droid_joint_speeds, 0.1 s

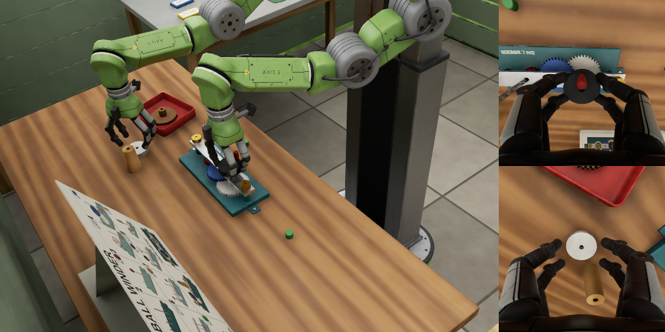R joints 5 25 21 49 140 118 5, 604 -243 893, 0 0 -100, -64 77 1, 57, tips 18 -37 147, 18 36 147, -18 36 146, -18 -36 147. L joints -19 -11 60 56 48 -132 -22, 481 57 935, 0 0 -100, -1 100 0, 38, tips 19 27 146, 18 -27 146, -18 -27 146, -18 27 146. Torso joints 809. Base. Camera 903 921 1780, -36 -65 -67, -83 56 -10

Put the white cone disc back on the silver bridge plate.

[-0.01, 0.05, -0.07, -0.04, 0.05, -0.10, 0.06, 0.54, 0.000, 0.000, 0.000, 0.000, 0.000, 0.000, 0.000, 0.000, 0.000, 0.000, 0.000, 0.000, 0.01, 0.04, -0.13, 0.01, -0.09, 0.14, -0.10, 0.82, 0.000, 0.000, 0.000, 0.000, 0.000, 0.000, 0.000, 0.000, 0.000, 0.000, 0.000, 0.000, -0.001, 0.000, 0.000, 0.00]
